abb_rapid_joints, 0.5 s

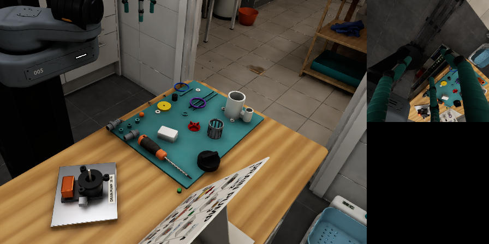R joints -45 -66 20 102 -19 68 100, 46 432 226, 0 0 -100, 13 99 0, 92. Torso joints 778. Base. Camera 883 -309 672, -47 60 -65, 74 67 8
MoveAbsJ [-45.1,-66.1,19.5,102.4,-18.8,68.5,100.0], vmax, fine, tool0;
g_MoveTo 92.2;
Set_torso [778.2];
Set_base [0.0,0.0,0.0];

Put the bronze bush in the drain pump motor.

MoveAbsJ [-32.5,-61.6,30.0,108.0,-12.7,48.7,100.1], vmax, fine, tool0;
g_MoveTo 69.8;
Set_base [0.0,-0.2,0.0];
